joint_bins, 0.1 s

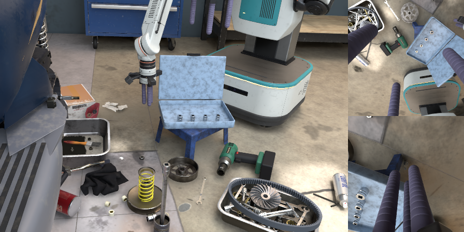R joints 114 3 7 81 3 -38 -12, 661 -203 190, 0 7 -100, 45 -89 -6, 18. L joints 135 -6 15 54 23 -97 46, 729 85 589, 0 0 -100, 0 -100 0, 116. Torso joints 167. Camera 1700 626 862, -73 -48 -48, -59 81 7

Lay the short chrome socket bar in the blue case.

123 143 135 121 132 123 120 53 128 128 128 128 128 128 128 255 128
